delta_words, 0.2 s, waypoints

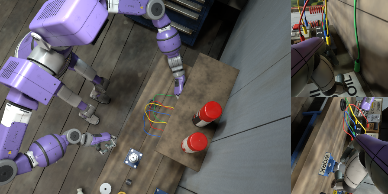R -128 1221 81, 43 67 -60, 76 8 64, 13, tips 18 27 107, 17 67 108, 6 44 74, -10 40 66. L 283 1272 367, 75 51 -42, 49 0 87, 13, tips 17 -27 106, 17 -67 108, 7 -43 74, -10 -40 66. Base. Camera 1320, 3 96 28, 100 -3 0

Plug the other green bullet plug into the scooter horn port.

R right 0 open 1t500500500i499501501m500500500r500500500 L left 1 down 24 away 1 close 1t500500500i500500500m500500500r500500500 B500500500
